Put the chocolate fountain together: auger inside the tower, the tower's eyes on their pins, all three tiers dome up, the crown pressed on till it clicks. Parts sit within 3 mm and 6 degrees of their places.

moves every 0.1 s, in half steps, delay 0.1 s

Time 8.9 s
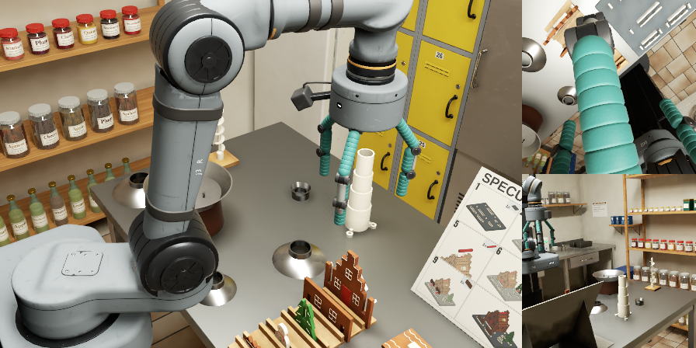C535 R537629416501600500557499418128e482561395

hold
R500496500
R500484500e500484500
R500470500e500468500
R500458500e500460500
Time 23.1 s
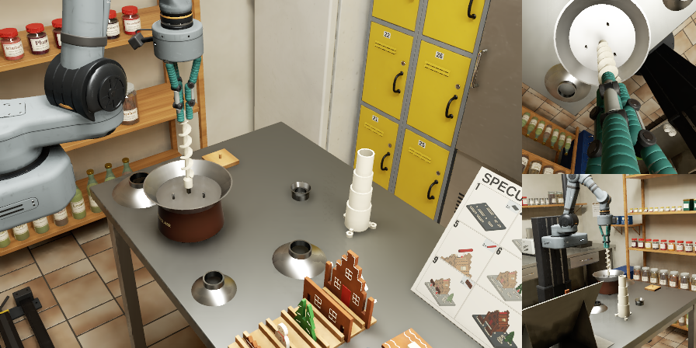C535 R460645514500600500554500416008e437533475

R500498500500530500500
R500500500500530500500
R503500501500530500500
R503502501500528500500
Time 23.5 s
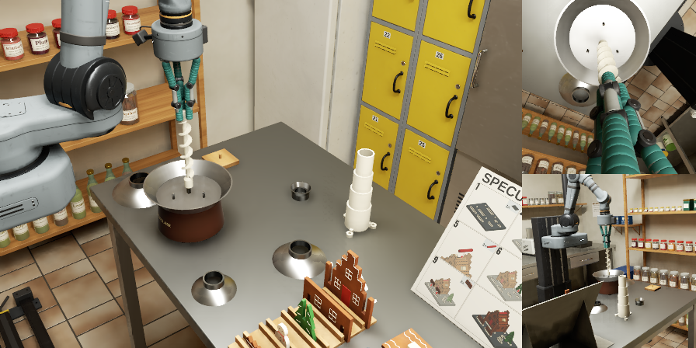C535 R460645515501600500533500406008e436533475

R500506500500518500500
R497512499
R500514500
R500514500500492500500
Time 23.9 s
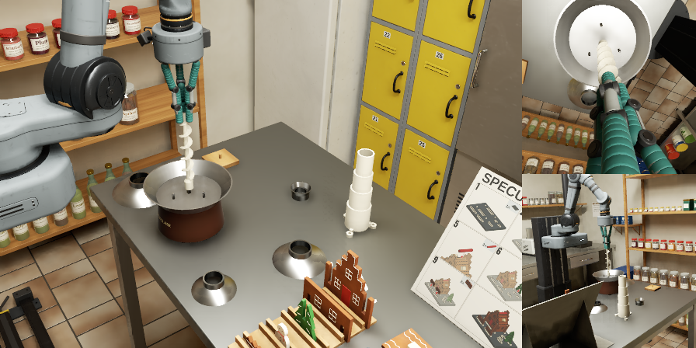C535 R460647514500600500522500403008e436533476

R502510499500456500500
R502510499500416500500
R503504501500398500500
R502500499500396500500
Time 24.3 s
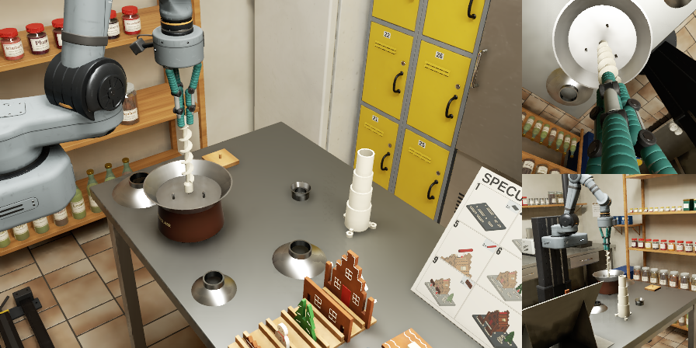C535 R460648515500600500561500421008e438534477

R499500498500406500500
R500500500500426500500
R501500502500456500500
hold
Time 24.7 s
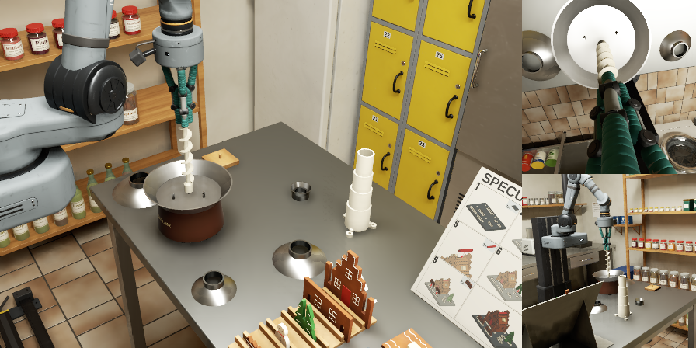C535 R460648514500600500596499471008e439535476

hold
hold
R500506500500514500500
R500510500500526500500
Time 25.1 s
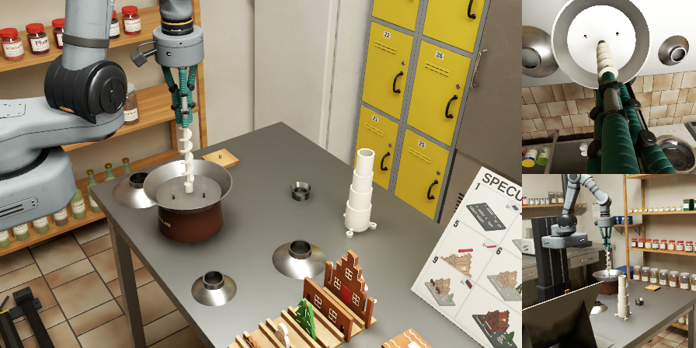C535 R460648515500600500595500470008e439535476

R500514500500522500500
R500510500500514500517
R500504500
hold
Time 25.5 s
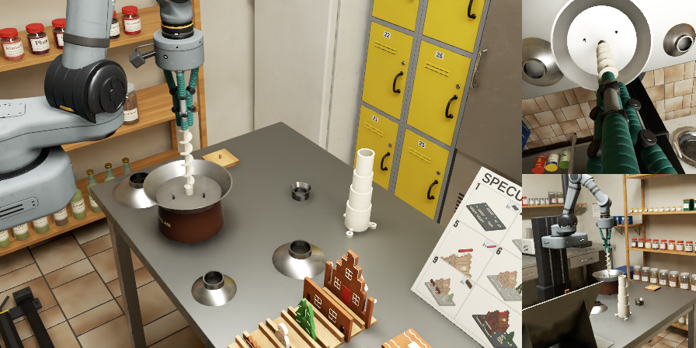C535 R460650514500600500591500459012e439535477

hold
hold
hold
R500502500
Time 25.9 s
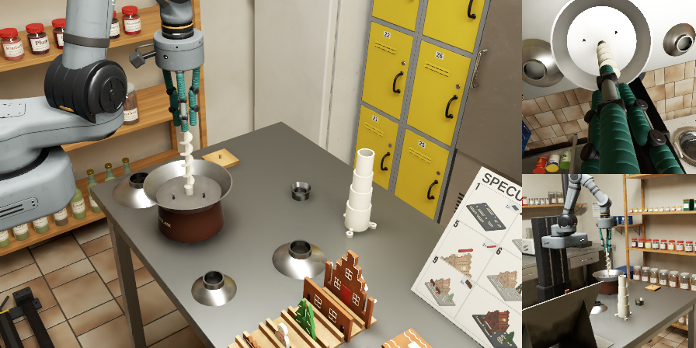C535 R460650515500600500591499459025e439535477

R500486500
R500470500
R500462500
R498464501
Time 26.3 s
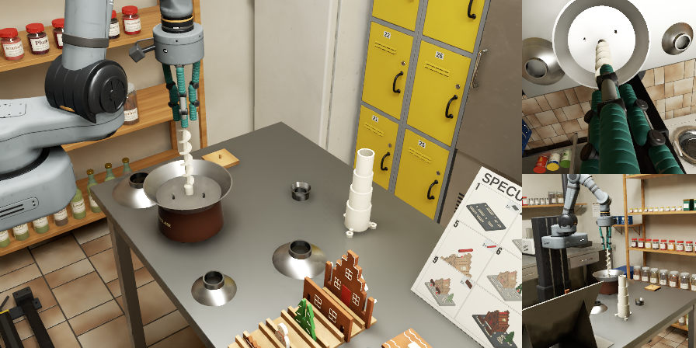C535 R460646515500600500591500459025e438534475

R498466501
R501464502
R501466502
R500472500
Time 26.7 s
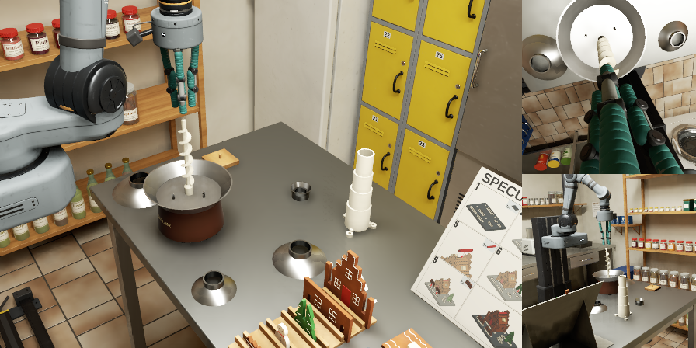C535 R460638515500600500591500459025e436533471

R500484500
hold
hold
hold
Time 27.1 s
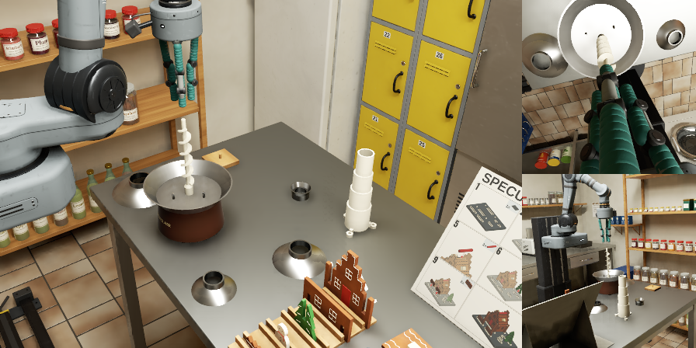C535 R460635515500600500591500459025e435532469

hold
B500496500
B500484500
B500468500
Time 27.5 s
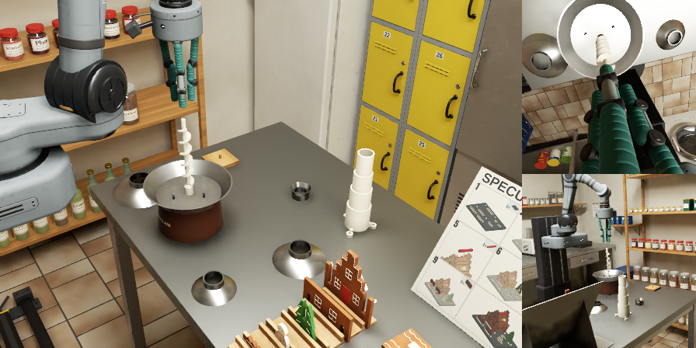C535 R460635514501600500591499459025e435532469

B501455500
B501449499
B500450499
B501458500
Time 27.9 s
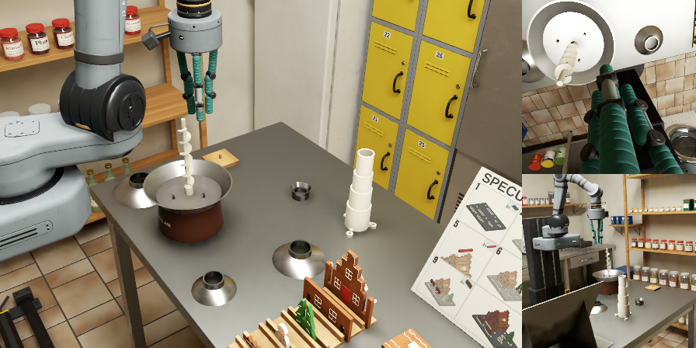C535 R473635497500600500591500459025e445532455

B501473500
B500489500
hold
hold
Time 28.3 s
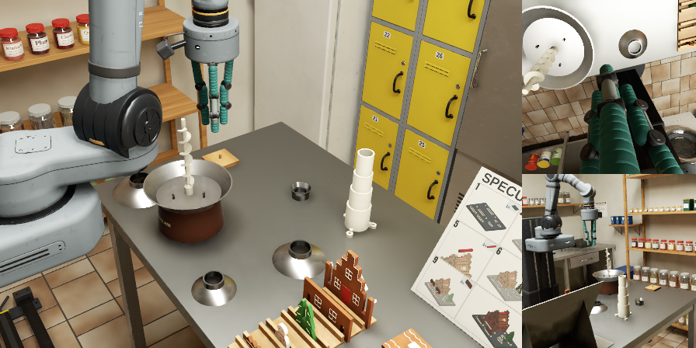C535 R479635489500600500591500459025e453532444

hold
hold
hold
hold
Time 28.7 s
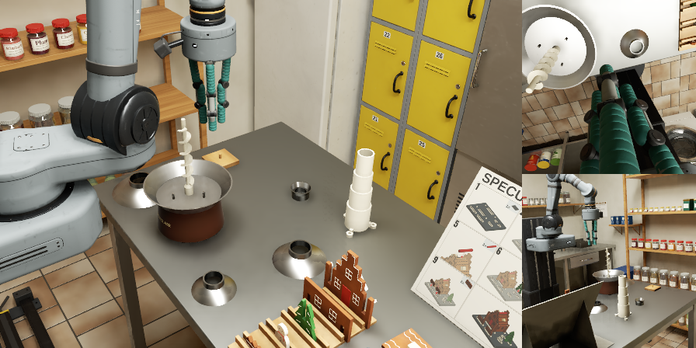C535 R478635490500600500591500459025e452532444

R498500501
hold
hold
R527504505502502499504
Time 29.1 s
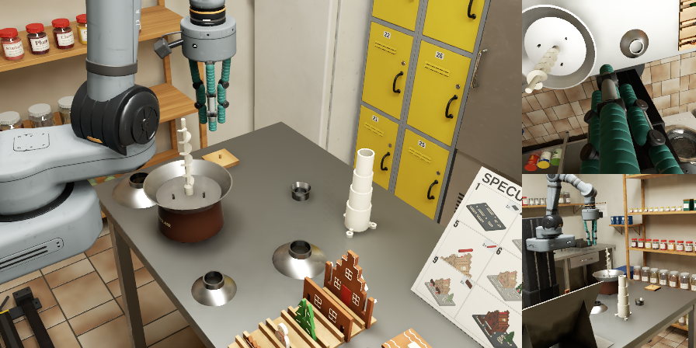C535 R478635490500600500591500459025e452532444

R553510515501504497511
R576516522501504497500
R591520526503504496511
R598522525504506494500
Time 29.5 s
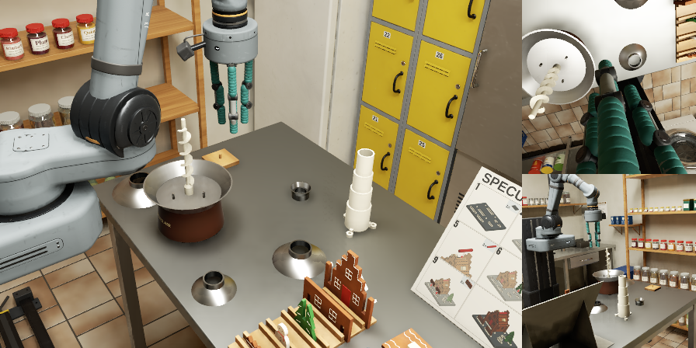C535 R493638494502600501590499456040e461535451

R600520526504506494510
R599520527506504493500
R601522528506506493510
R601524528506506493500
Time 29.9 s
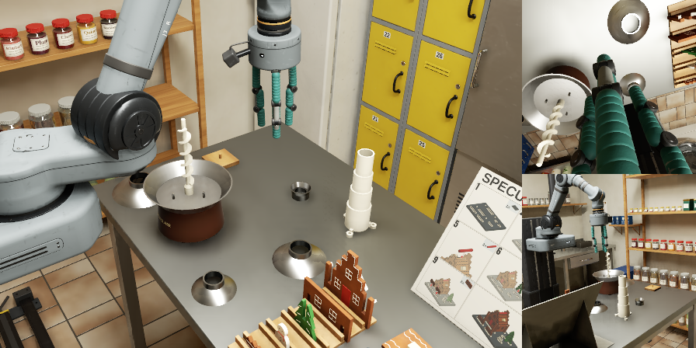C535 R512642498505600503588497453051e471541457

R599524527504504494510
R599524527504504494500
R599524529506506493510
R599526529506506493500
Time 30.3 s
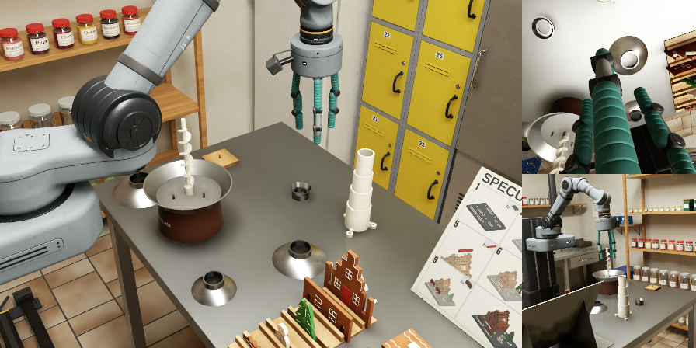C535 R534648504507600504586496449064e484551464

R599530527506506493510
R597532528505506491500
R590534527505504491507
R567534522504504494500
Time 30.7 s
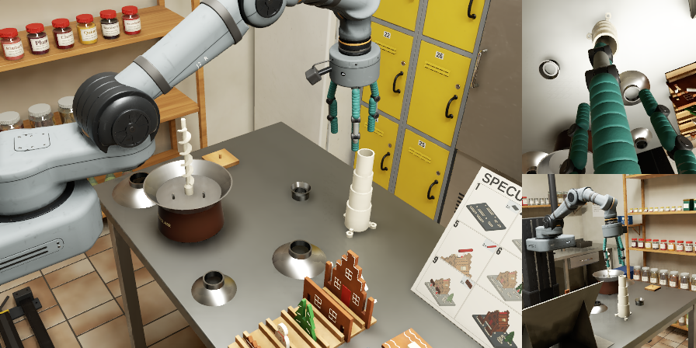C535 R555655509511599507583494445078e497568470

R543530516
R522516510
hold
hold
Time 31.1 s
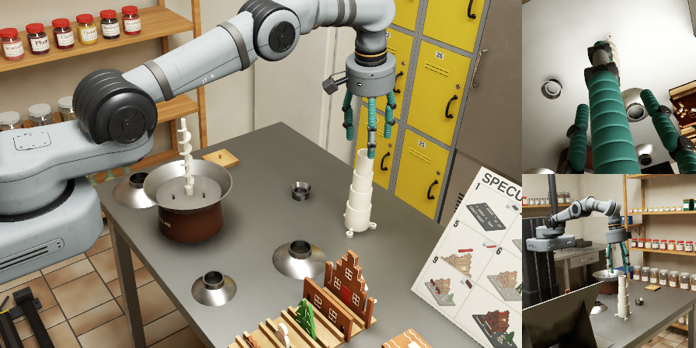C535 R563660511513599508582494443080e503584474

hold
hold
hold
R496522500
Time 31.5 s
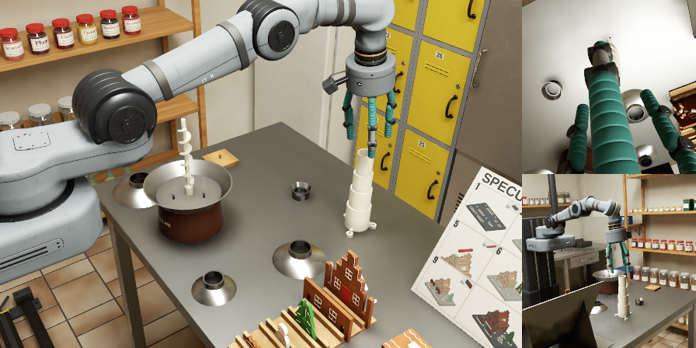C535 R563660511513599508582493443080e503584474

R491546500500500500497
R494564501
R498572501502500499497
R501578502
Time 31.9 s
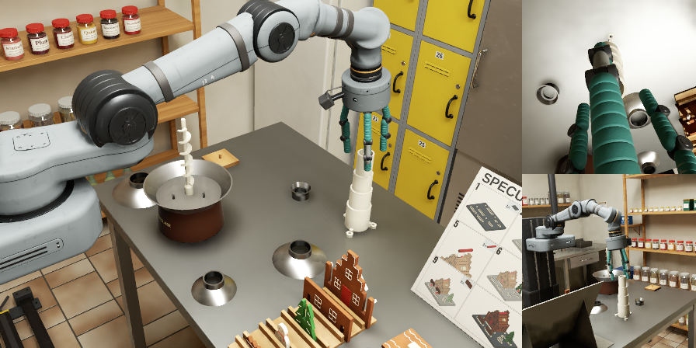C535 R562671511513599508582493444076e503584474

R501574502
R501560502
R501542502500500500460
R502524499500500500460
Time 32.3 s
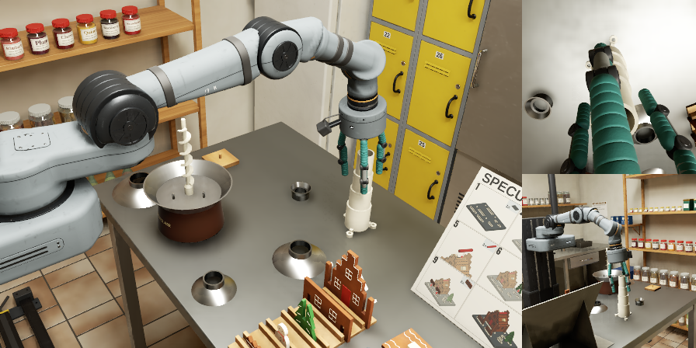C535 R562685511513599508582494443075e504592475

R502512499500500500460
R502504499502500499460
R500500500502500499460
R500498500500500500460
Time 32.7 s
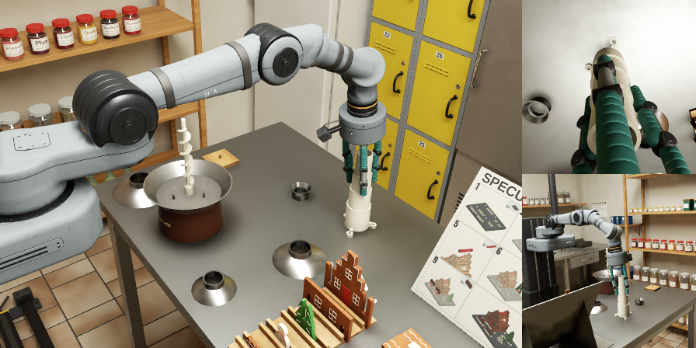C535 R562688511513599509582494443047e505595475

R501500502500500500490
R501500502500500500490
R501500502499500498490
R501500502499500498490
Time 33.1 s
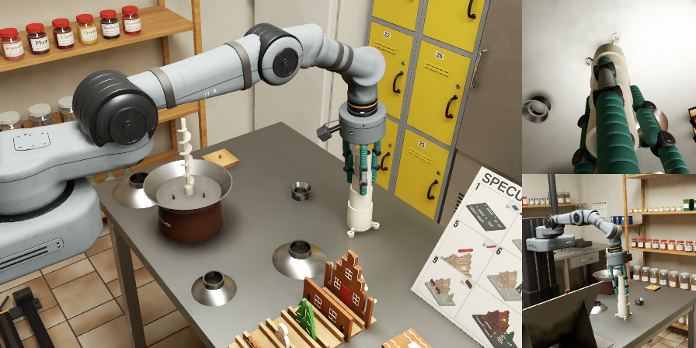C535 R562688511513599508582494443045e505595475

R500500500502500499500
hold
hold
hold
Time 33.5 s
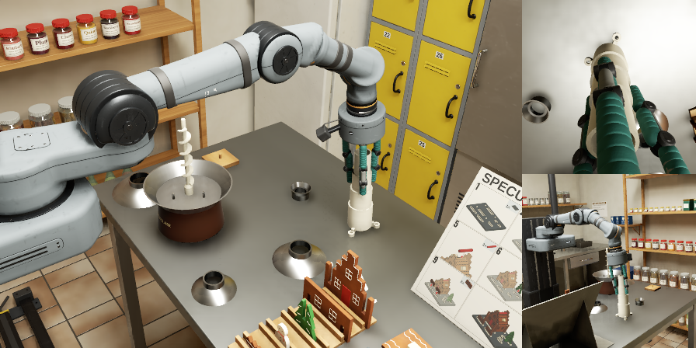C535 R561687511513599508582494443045e505594475

R501502502
hold
hold
R498478501
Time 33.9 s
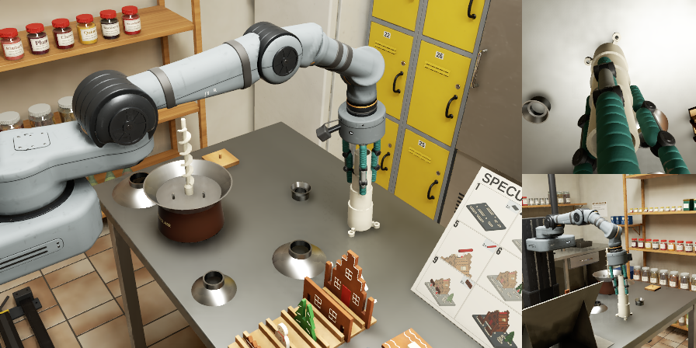C535 R561687511513599508582494443045e505595475

R494452501500502500500
R480424500500504500500
R462408500501506502500
R446402499501506502500
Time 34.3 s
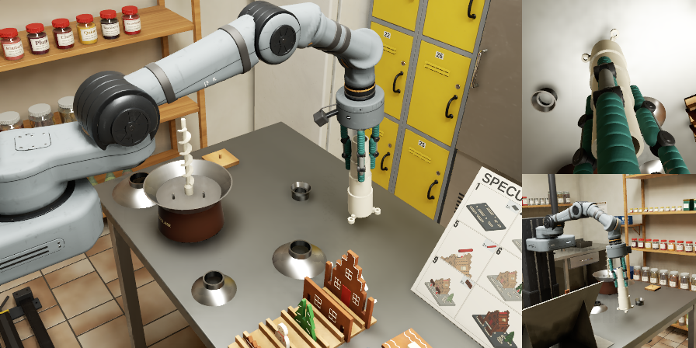C535 R559676512514599509581494442044e503585474

R437408498499506503500
R429414500499508503500
R426416501500508504500e450426482
R421418501498506505500e447436481
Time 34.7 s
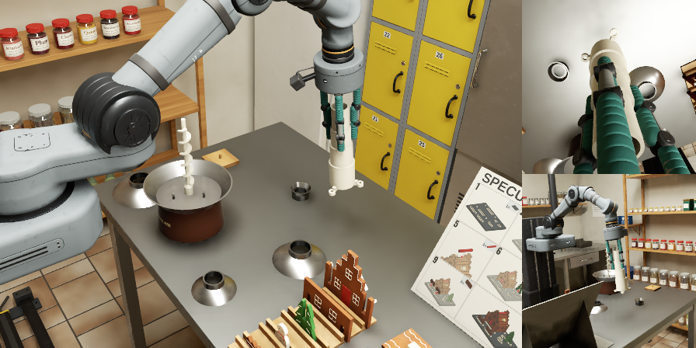C535 R545656512514599509578495437044e493564471

R418422499498506505500
R414426500499508503500
R413428503499506503500
R410430502499506503500
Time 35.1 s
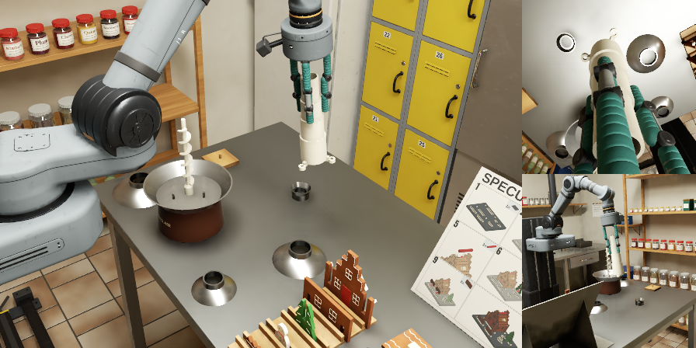C535 R527639512513599508575496433044e480549467

R410432502500506504500
R409434503498506505500
R409436503497506504500
R407440504499508503500
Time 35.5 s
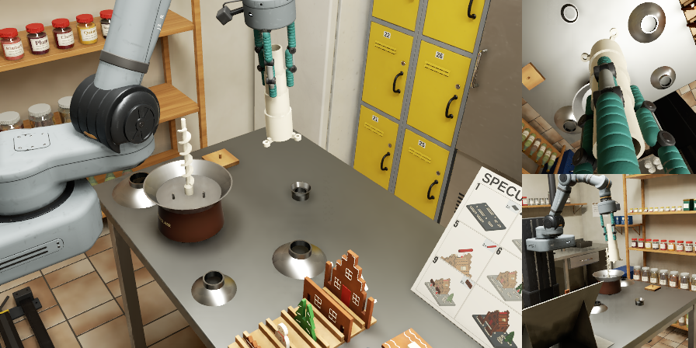C535 R508624513511599508571498430044e466540461

R404442503499508503500
R402444502497506504500
R400448503498506505500
R398454503500506504500
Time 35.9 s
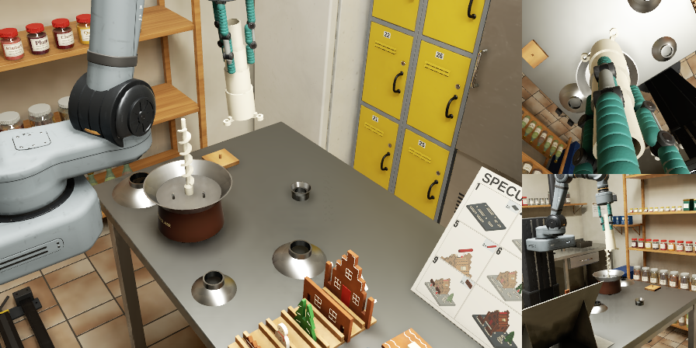C535 R487612513510599507568498426044e453534456

R398462503499506503500
R406480502499506503500
R419500502499506503500
R448520502499504503500
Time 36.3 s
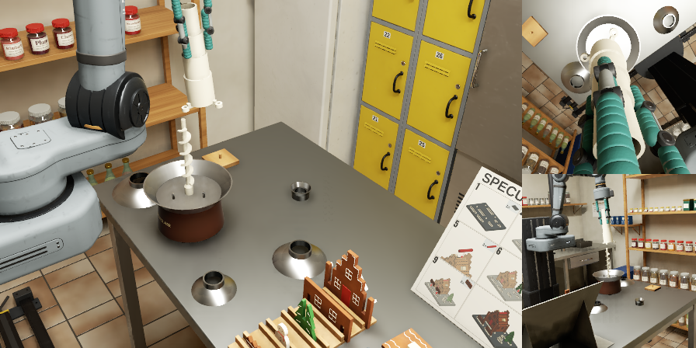C535 R466606514509599507564499423044e443532452

R477532502499502503500
R494524501
R500510500
hold
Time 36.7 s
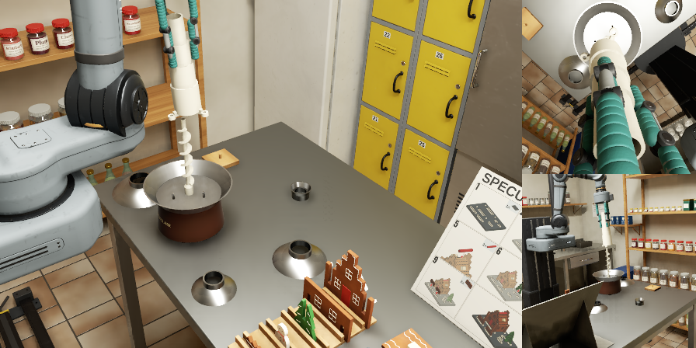C535 R461611515508599506563500422044e441532452

hold
hold
hold
R500502500497500504500
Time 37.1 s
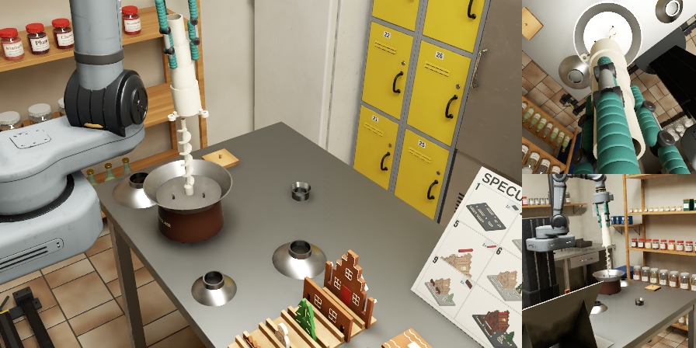C535 R461611514508599506563500422044e441532452

R499504503493500510500
R500504504493498510500
R500504504494498507500
R498502501
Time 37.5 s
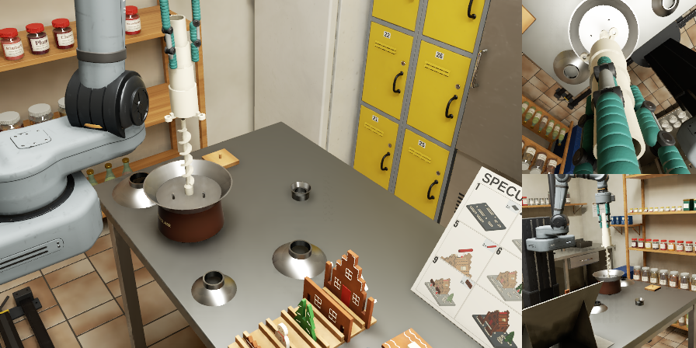C535 R461612515501600501564500423044e443532457

hold
hold
R500500500501500502500
hold
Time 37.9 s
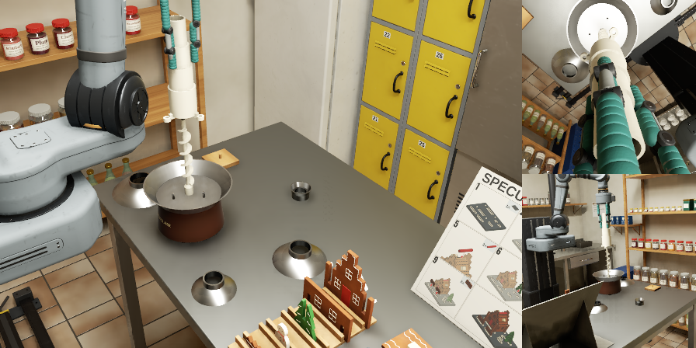C535 R460612515501600502564500423044e443532457

hold
R500502500
R497508499
R497526499
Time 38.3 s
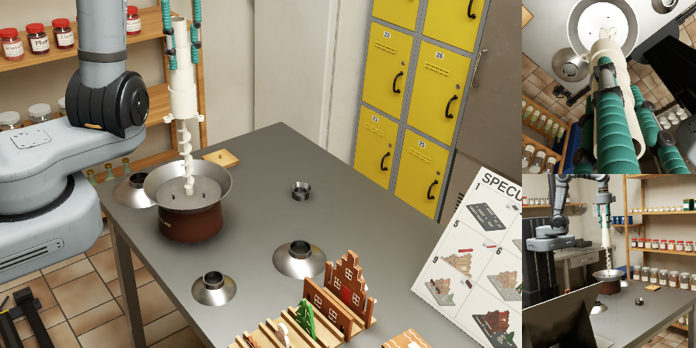C535 R460613515501600502564501423044e444532457

R499546498
R500562500
R500572500500502500500
R499576498
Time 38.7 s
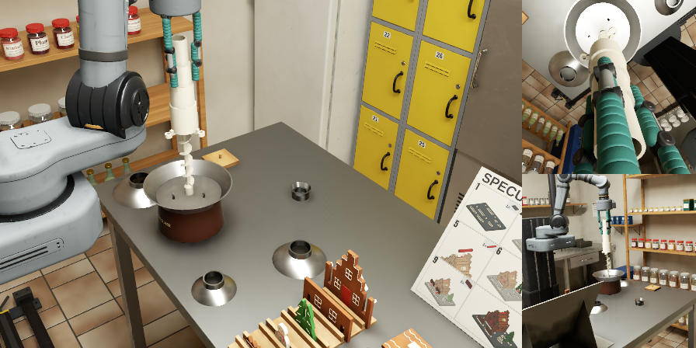C535 R460624515501600501564501423044e444533459

R499576498500500500500
R499576498
R501576497
R502576499
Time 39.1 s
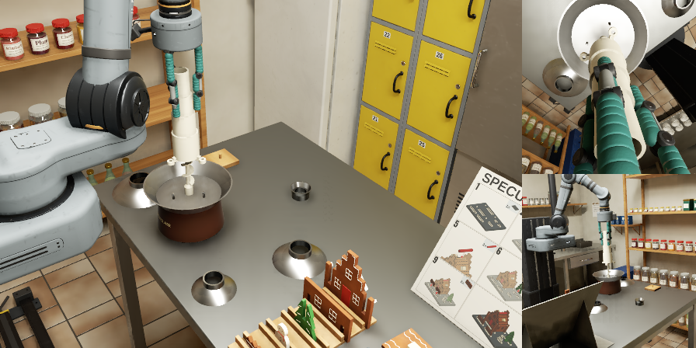C535 R460642515501600501563500423044e446535465

R500572500
R500558500
R500542500
R499522498
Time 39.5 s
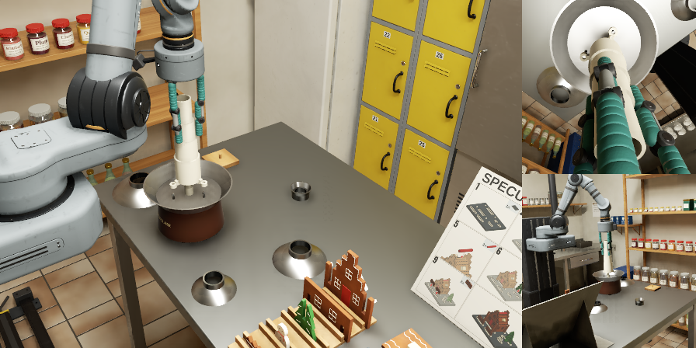C535 R460657515500600501563501423044e449539474

hold
hold
hold
R500500500
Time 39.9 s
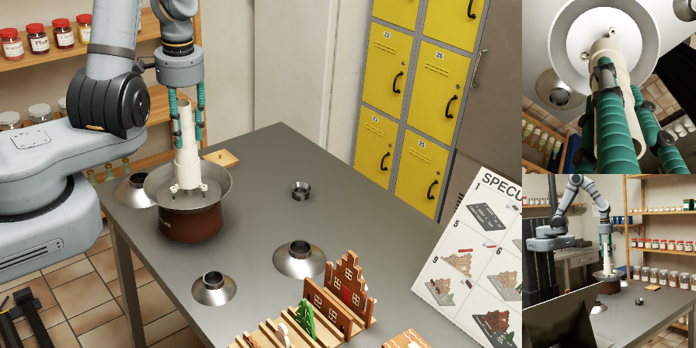C535 R460659515500600501563501423044e449540476

R498502501498502501500
R498508501
R498514501
R500516500
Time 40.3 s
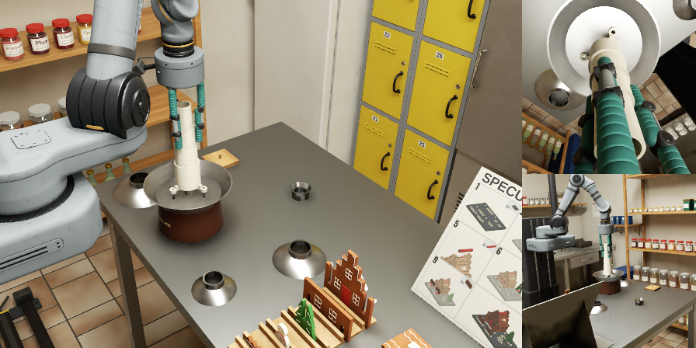C535 R460660515500600500563500422044e450540477

R499514498
R499508498
hold
hold
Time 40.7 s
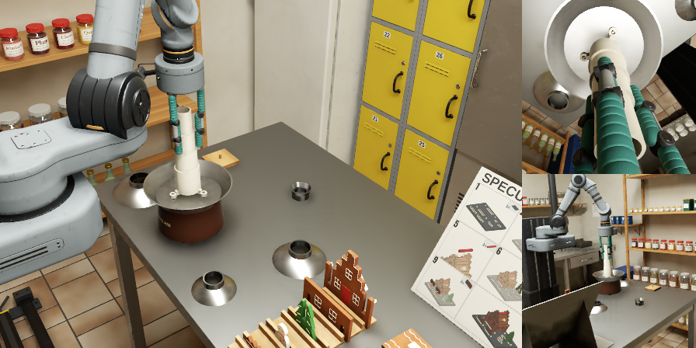C535 R459663515500600500563500422044e450542479

R500504500
R501508502
R500508500
R500506500500500500517
hold
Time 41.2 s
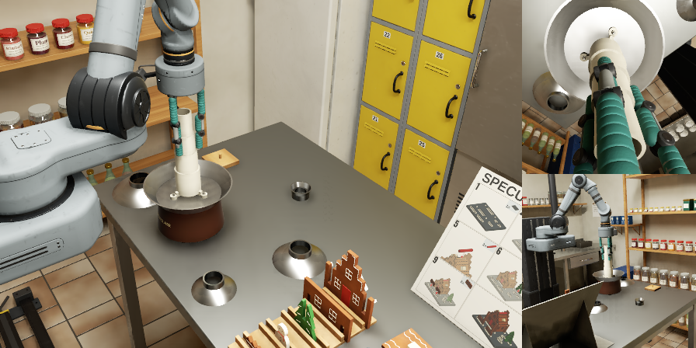C535 R460664515500600500563500422044e450542480

hold
hold
hold
hold
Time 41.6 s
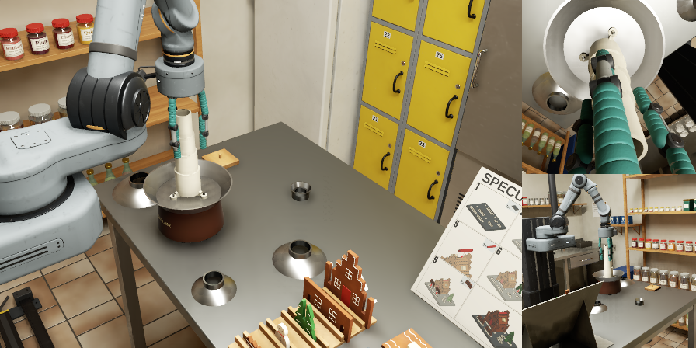C535 R460665515500600500563500422061e450543481

R500496500
R500472500
R500444500
R500416500
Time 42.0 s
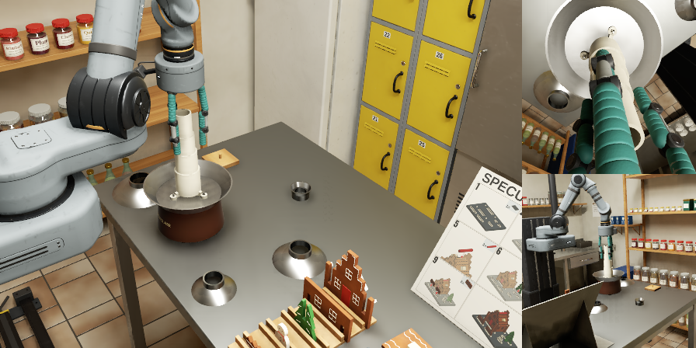C535 R460658515500600501563500422061e449540476

R499402498
R499412498
R497430504498500501503
R487448515
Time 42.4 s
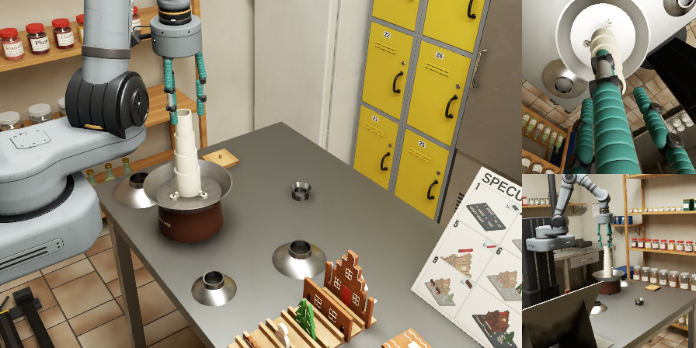C535 R459641515500600501563501422061e446535467

R473464528498500501506
R450490545
R433516560497500499504
R429540566
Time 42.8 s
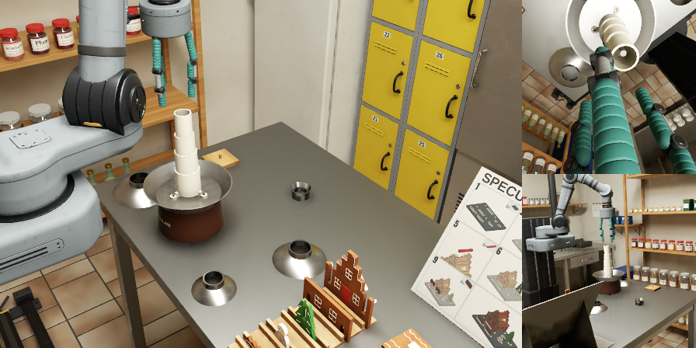C535 R450636524500600500563500422071e441536472

R434558566500500500505
R441568558
R447576551503500501505
R451584547
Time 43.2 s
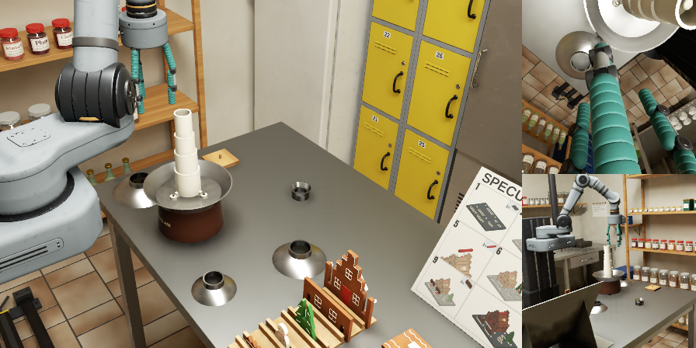C535 R438649536500600499563499422077e436541485

R455590541503500501505e480552567
R462596537
R472600531503500501505
R476602524
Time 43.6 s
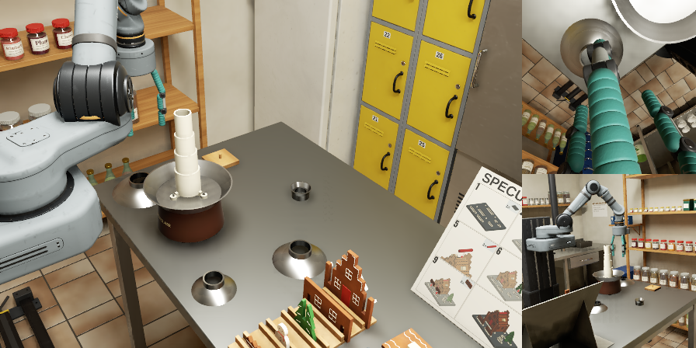C535 R428670545500600499563499422085e431552501

R481602520504500500505
R487604515
R491600509503500501500
R496584506
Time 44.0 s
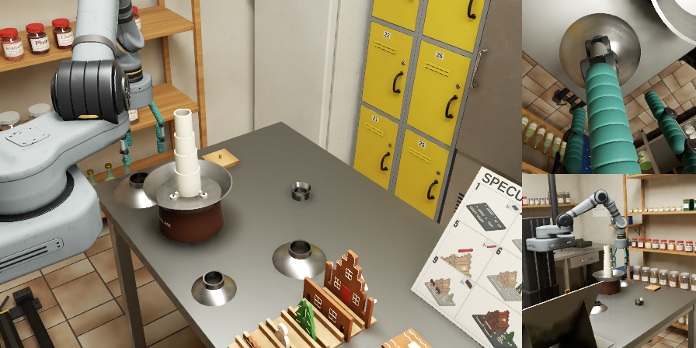C535 R424692548500600499563499422092e427567514

R500558504
R503528501
R502508499
hold
